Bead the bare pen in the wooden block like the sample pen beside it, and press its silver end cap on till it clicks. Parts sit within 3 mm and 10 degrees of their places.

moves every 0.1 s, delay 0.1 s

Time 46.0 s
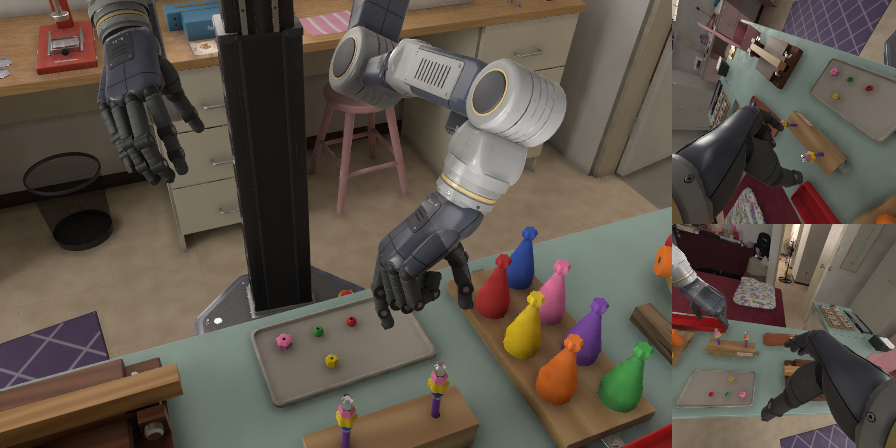C540 R457589393540591489500488401096t515488623i521606624m504606625r487607622l472604602e424611466 L525616357521594473597483516052t515499625i515407625m507456574r490460566l479461559e512586437

L502484543485502506500
L502486540488502504500
L501489532494501502500
L500493520e497505509
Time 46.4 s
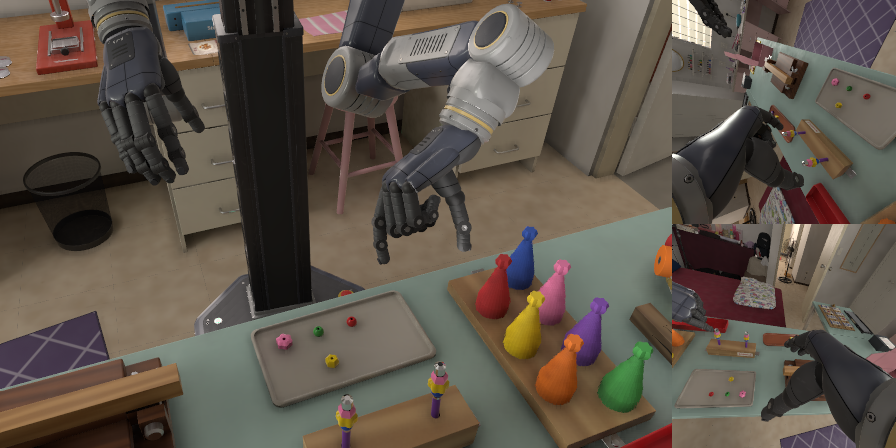C540 R457589393540591489500488401096t515488623i521606624m504606625r487607622l472604602e424611466 L526609373513587453599493515054t515501625i515406625m507456574r490460566l479461559e509598452

L499497508500500501500
hold
hold
hold
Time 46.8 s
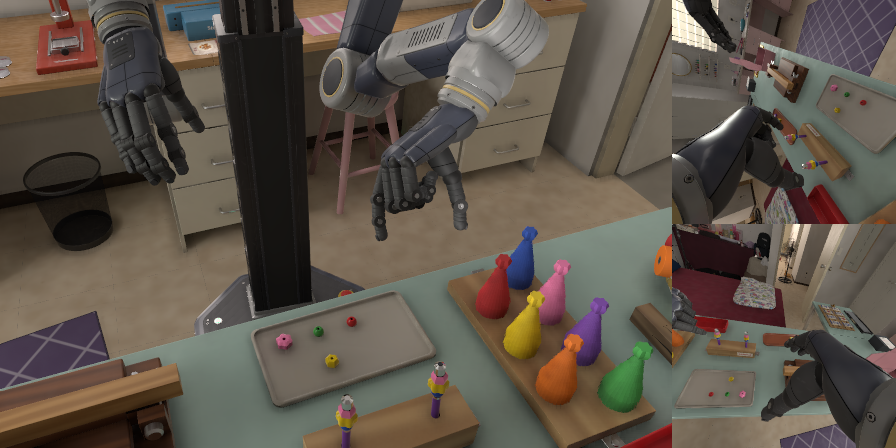C540 R457589393540591489500488401096t515488623i521606624m504606625r487607622l472604602e424611466 L525607378512586451599495515054t515501625i515406625m507456574r490460566l479461559e508599455

hold
hold
hold
hold
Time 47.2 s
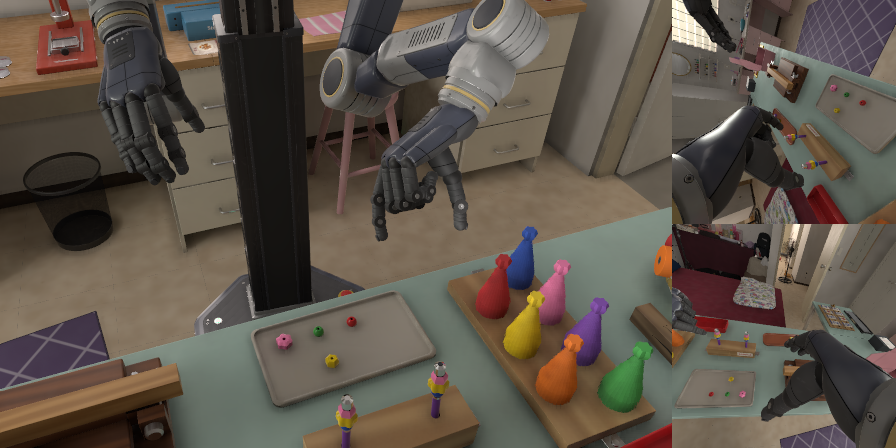C540 R457589393540591489500488401096t515488623i521606624m504606625r487607622l472604602e424611466 L525607378512587451599495515054t515501625i515406625m507456574r490460566l479461559e508599455

hold
hold
hold
hold
